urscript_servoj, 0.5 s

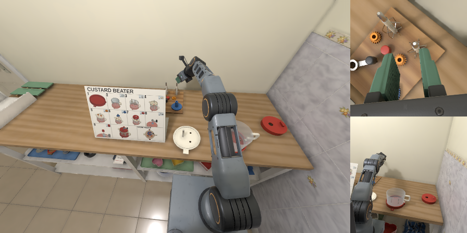R joints -10 52 47 32 52 127, 739 199 173, 43 50 -75, 76 -66 -1, 28. Torso joints 463. Base. Camera 17 173 627, 65 5 -76, 8 -100 0
servoj([-0.1723, 0.9105, 0.8136, 0.5651, 0.9065, 2.2229])
rq_move(178)
set_torso([0.463])
set_base([0.000, 0.000, 0.0000])

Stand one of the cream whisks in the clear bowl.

servoj([-0.2148, 0.9869, 0.7634, 0.5290, 0.7258, 2.3766])
